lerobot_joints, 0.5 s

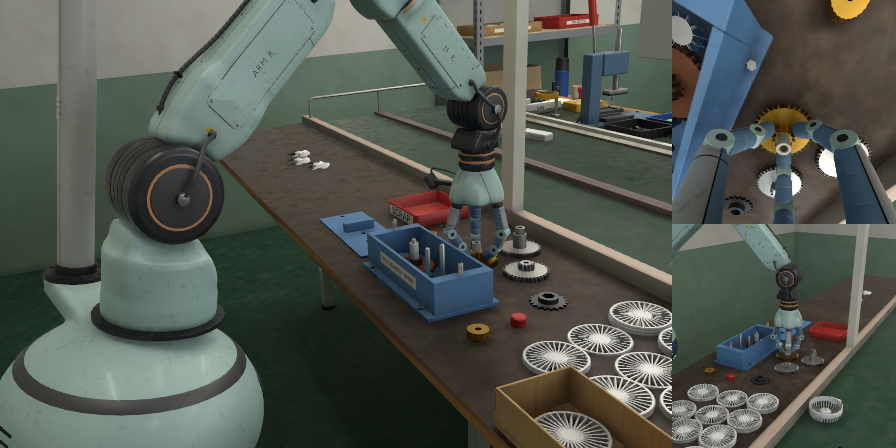R joints 2 30 97 0 42 12, 494 -20 24, 0 0 -100, 97 -25 0, 25, tips 0 -21 146, 17 10 146, -18 10 146. Torso joints 155. Camera -306 -776 466, 53 78 -33, 82 -58 -7
{"j1.pos": 2.2, "j2.pos": 29.7, "j3.pos": 97.5, "j4.pos": 0.4, "j5.pos": 41.6, "j6.pos": 11.8, "grip.pos": 17, "thumb_x.pos": 0.0, "thumb_y.pos": -20.8, "thumb_z.pos": 145.9, "index_x.pos": 17.3, "index_y.pos": 9.9, "index_z.pos": 145.9, "middle_x.pos": -17.7, "middle_y.pos": 9.9, "middle_z.pos": 145.9, "t1.pos": 154.8}

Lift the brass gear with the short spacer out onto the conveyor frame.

{"j1.pos": 2.1, "j2.pos": 26.1, "j3.pos": 97.6, "j4.pos": 0.4, "j5.pos": 45.0, "j6.pos": 11.7, "grip.pos": 19, "thumb_x.pos": 0.0, "thumb_y.pos": -20.8, "thumb_z.pos": 146.0, "index_x.pos": 17.6, "index_y.pos": 10.0, "index_z.pos": 145.9, "middle_x.pos": -17.9, "middle_y.pos": 10.0, "middle_z.pos": 145.9, "t1.pos": 154.7}
